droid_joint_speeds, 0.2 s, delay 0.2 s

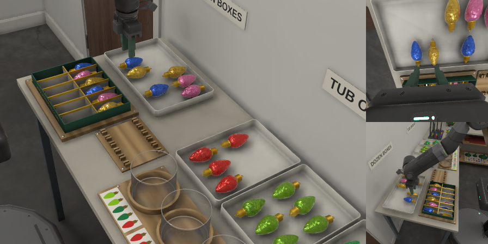R joints -18 57 70 0 53 18, 640 123 865, -1 0 -100, 0 -100 0, 38. Torso joints 490. Base. Camera 54 -1092 1722, 42 62 -66, 85 -53 4

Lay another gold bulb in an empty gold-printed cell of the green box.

[0.08, 0.22, -0.26, 0.00, 0.04, -0.08, 0.65, 0.000, 0.000, 0.000, 0.00]
